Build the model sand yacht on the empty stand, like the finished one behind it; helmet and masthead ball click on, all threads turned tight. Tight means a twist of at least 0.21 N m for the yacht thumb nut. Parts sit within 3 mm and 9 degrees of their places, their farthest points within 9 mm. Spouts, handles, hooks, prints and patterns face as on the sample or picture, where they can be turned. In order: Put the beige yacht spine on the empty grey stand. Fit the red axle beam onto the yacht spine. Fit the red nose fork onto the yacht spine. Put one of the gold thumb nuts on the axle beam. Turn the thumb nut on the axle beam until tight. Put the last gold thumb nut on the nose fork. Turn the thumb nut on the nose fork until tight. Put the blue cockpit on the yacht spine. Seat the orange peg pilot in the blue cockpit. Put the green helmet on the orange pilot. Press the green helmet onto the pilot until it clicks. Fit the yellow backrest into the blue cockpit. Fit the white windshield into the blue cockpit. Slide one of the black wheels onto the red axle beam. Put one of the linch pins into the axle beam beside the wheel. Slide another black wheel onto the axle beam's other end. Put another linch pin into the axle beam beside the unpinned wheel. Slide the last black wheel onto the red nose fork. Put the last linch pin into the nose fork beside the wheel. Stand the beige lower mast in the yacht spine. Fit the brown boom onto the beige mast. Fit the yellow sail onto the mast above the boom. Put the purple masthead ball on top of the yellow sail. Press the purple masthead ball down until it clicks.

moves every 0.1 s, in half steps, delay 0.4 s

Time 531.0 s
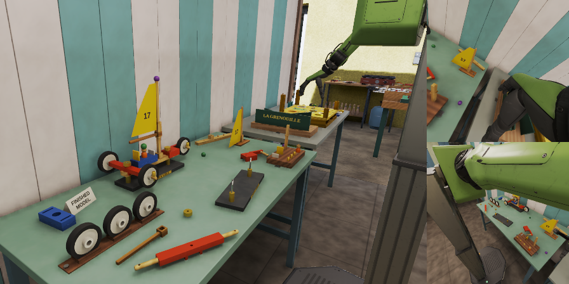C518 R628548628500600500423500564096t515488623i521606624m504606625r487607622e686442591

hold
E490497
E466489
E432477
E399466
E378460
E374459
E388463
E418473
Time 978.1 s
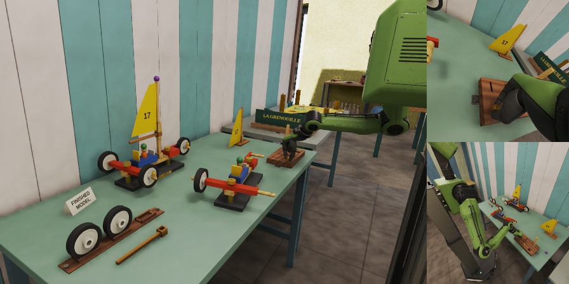C518 R587610555500600500459500591002t515534624i516559625m506543574r490540565e668555511

Rm500500497r500501497
hold
R499496499m500500497r500501498
R499486499500504500500
R499478501500506500500m500500497r500501498
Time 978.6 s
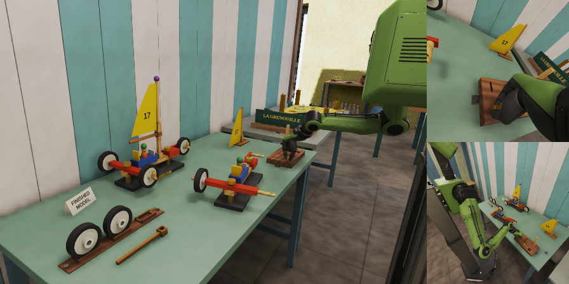C518 R587610555500600500459500591001t515535624i517558625m506544569r490540560e668555511

R499476501500508500500
R500476500500508500500
R500476500500506500500m500501499r500501499
R499474501501506499500
R496468502501508499500
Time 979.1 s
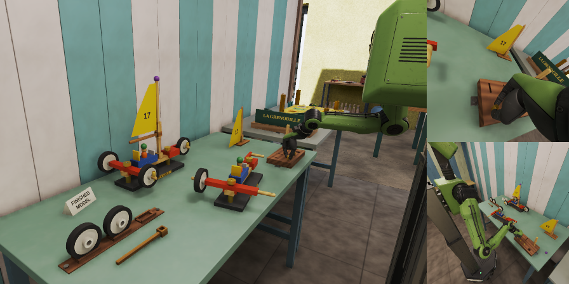C518 R586608555500600500461500592001t515535624i517558625m506544565r490541557e668555512

R493454513504510498500
R494438527507516496500
R494430547510524496500
R497428564511530497500
R502432576513534495500t502508498i500492498
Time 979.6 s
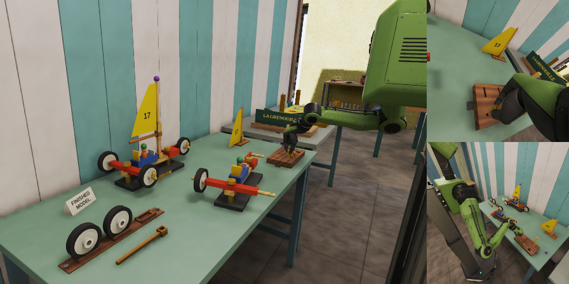C518 R586601555501600501468500595001t515535624i517558625m506545563r490543555e667554514

R506436580511538497500
R510442579510538498500
R516446576508538500500
R519450573510538501500
R520454569509538503500
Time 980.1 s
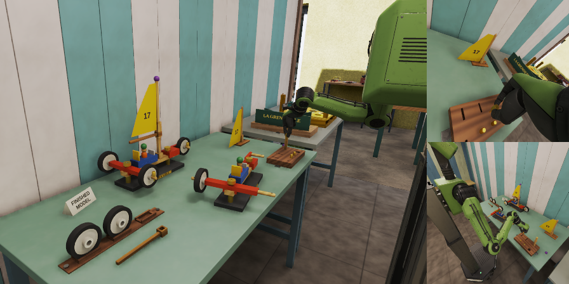C518 R585584569505600508489492599001t515535624i516558625m506545563r490543555e658551526

R521460565506538503500
R523466560504538504500
R523476552503536503500
R522488540502532504500
R518500525499526504500
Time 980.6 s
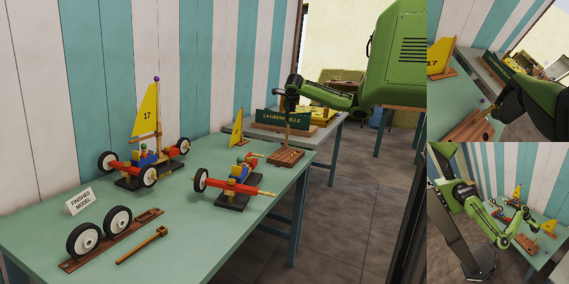C518 R589570589508599514524485596001t516535624i516558625m506545563r490543555e649544537

R512510514497518503500
R507512504497512500500
hold
hold
hold
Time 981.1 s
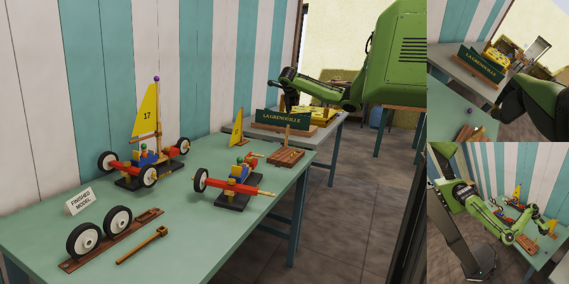C518 R594565600509599513551485584001t516535624i516558625m506545563r490543555e642540543

B500500502
B499500507
R499500499500500500500 B497500515
R499500499 B495500524
B494500532
B493500540
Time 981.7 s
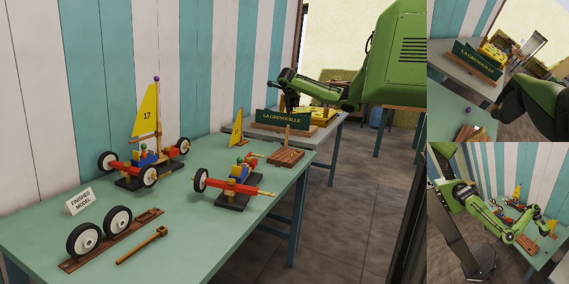C518 R595567601509599510557487581001t516535624i516558625m506545563r490543555e641540543

R499500499 B492500547
B491500554
R499498498i502491497 B489499560
R499498498 B488499565
R499498498500498500500 B487499570
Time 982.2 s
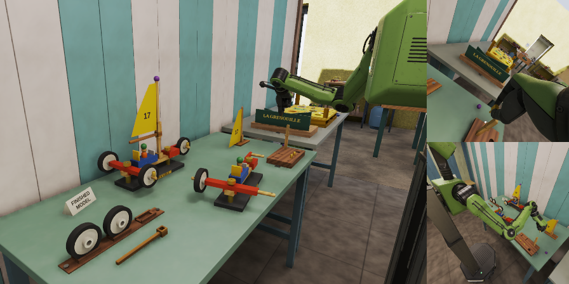C518 R581567596508599511549487586001t516535624i516558625m506545563r490543555e633540542

B487499574
B486499578
B486499581
R499500498 B485499584
B485499585
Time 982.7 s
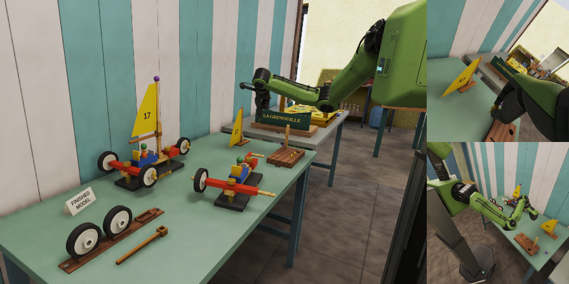C518 R551567579505599512528487595001t516535624i517558625m506545563r490543555e613540538

B485499585
B485499586
B485499585
B485499582
B485499580
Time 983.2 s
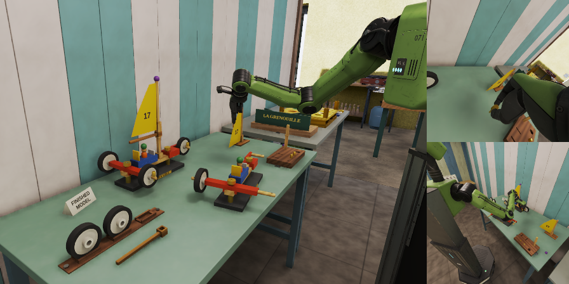C518 R521567551502599513502487599001t516535624i517558625m506545563r490543555e590540526

B486499576
B487499572
R500500500 B488499568
B489499561
B490499556
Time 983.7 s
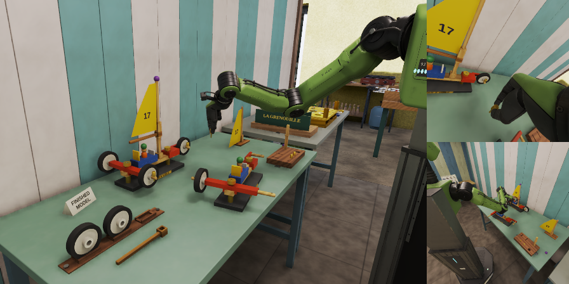C518 R496567505497599513469487594001t516535624i517558625m506545563r490543555e571540507

B492499549
R500500500 B493499541
B494499533
R499500502 B495499526
B497499519
